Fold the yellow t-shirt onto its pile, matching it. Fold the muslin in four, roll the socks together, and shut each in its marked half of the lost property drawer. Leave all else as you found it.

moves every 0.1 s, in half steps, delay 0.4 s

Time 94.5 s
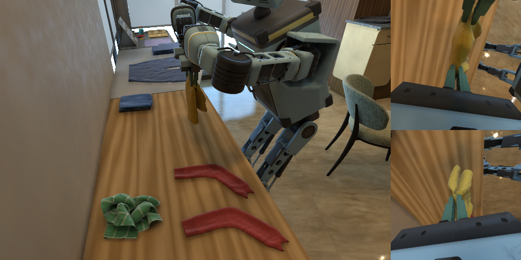C533 R491600518504598480598500522006e491540606 L497601492495598519597500522006e524557410

B504481501
B504478501
B504474501
B504471501
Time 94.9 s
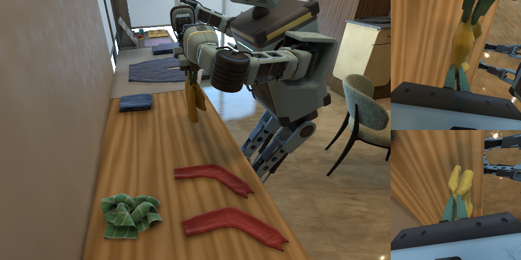C533 R489600523504598480598500522006e489540611 L495601497495598519597500522006e522557414

B505469501
B506467500
B506464500
B506463501
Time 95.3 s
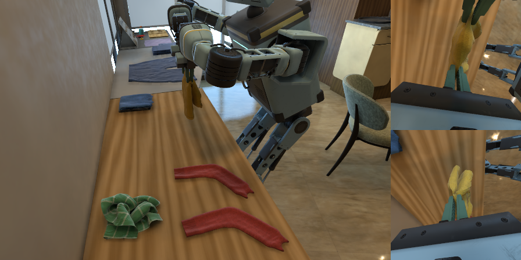C533 R485600533504598481598500522006e484540621 L491601507495598519597500523006e518557424

B506463501
B507462501
B507462501
B506462501
